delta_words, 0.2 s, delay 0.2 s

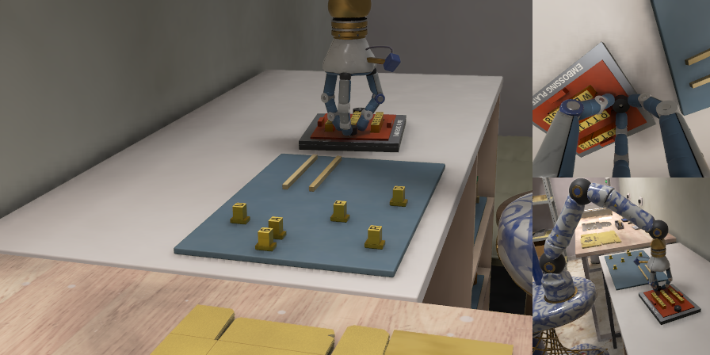R 131 354 1389, 0 100 0, -97 0 -24, 23, tips 0 -20 146, 16 10 147, -17 10 146. Base. Camera 395, -1 31 95, 100 3 0

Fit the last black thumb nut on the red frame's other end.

R left 1 up 13 ccw 31 open 5t500498500i503501500m499501500 B500500500
